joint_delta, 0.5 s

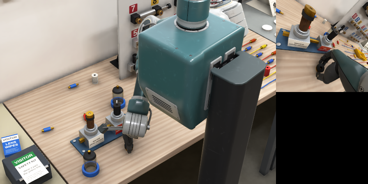R joints 61 10 -134 108 -148 97 -14, 299 -31 21, -1 0 -100, 76 -65 0, 31, tips 16 22 124, 24 69 126, 6 68 125, -10 43 56, -22 42 51. Torso joints 859. Base. Camera -480 708 1136, 55 -55 -63, -71 -71 1

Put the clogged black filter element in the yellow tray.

R574526522611532541484525t500488500i500514500m500514500r500496508l501498506 B500500500
